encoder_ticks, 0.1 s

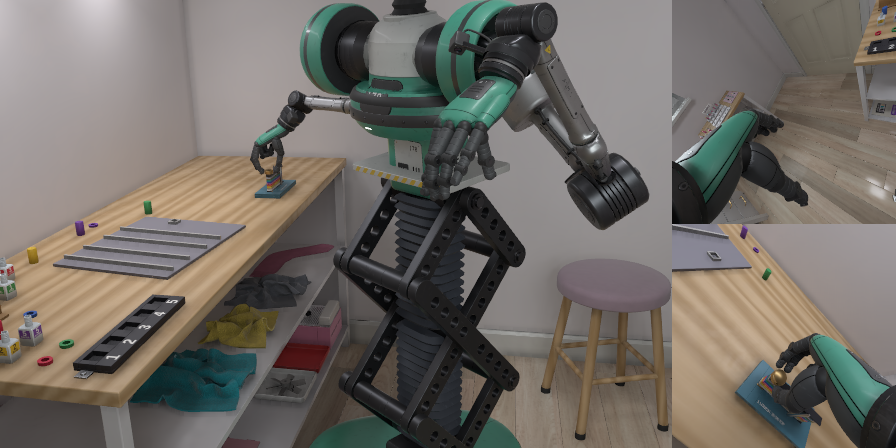R joints -50 19 86 74 85 -63 -53, -91 -731 83, 0 -1 -100, 77 -64 1, 27, tips 13 26 124, 24 68 125, 6 69 125, -10 40 60, -21 40 54. L joints -4 44 50 138 65 -109 9, 321 404 333, 0 0 -100, -100 0 0, 96, tips 15 12 123, 21 -106 124, 4 -106 125, -13 -107 122, -28 -104 102. Torso joints 297. Base. Camera 1012 1027 576, -58 -75 -31, -79 62 -4
1475,2265,3024,2889,3010,1331,1444,27,13,26,124,24,68,125,6,69,125,-10,40,60,-21,40,54,2003,2549,2617,3614,2790,809,2147,96,15,12,123,21,-106,124,4,-106,125,-13,-107,122,-28,-104,102,297,0,0,2048

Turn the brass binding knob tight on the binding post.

1471,2265,3023,2894,3008,1329,1451,18,15,30,125,24,62,125,6,64,125,-10,40,67,-21,39,60,2004,2550,2617,3614,2790,809,2148,96,15,12,123,21,-106,124,4,-106,125,-13,-107,122,-28,-104,102,297,0,0,2048
